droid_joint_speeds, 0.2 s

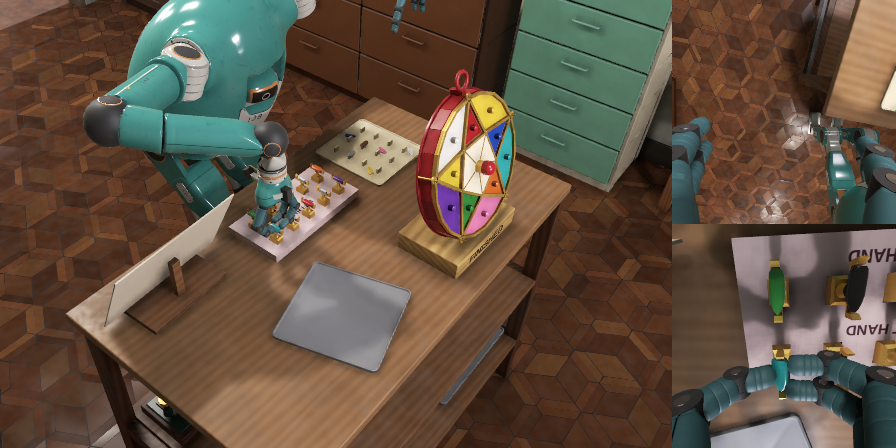R joints 107 105 -81 122 -81 78 139, 422 -369 52, 1 -1 -100, 15 99 -1, 7, tips 0 -15 131, 12 11 126, -12 8 128. L joints 114 115 -60 122 -62 103 -51, 361 380 211, 1 0 -100, 0 -100 0, 126, tips 0 75 145, 12 -74 147, -12 -74 147. Torso joints 364. Base. Camera 1063 -1256 1090, -35 64 -68, 87 50 2

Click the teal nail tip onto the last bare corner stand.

[-0.02, -0.01, -0.01, -0.01, -0.01, -0.02, -0.01, 1.00, 0.000, 0.000, 0.000, 0.000, 0.000, 0.000, 0.000, 0.000, 0.000, 0.00, 0.00, 0.00, 0.00, 0.00, 0.00, 0.00, 0.00, 0.000, 0.000, 0.000, 0.000, 0.000, 0.000, 0.000, 0.000, 0.000, 0.000, 0.000, 0.000, 0.00]
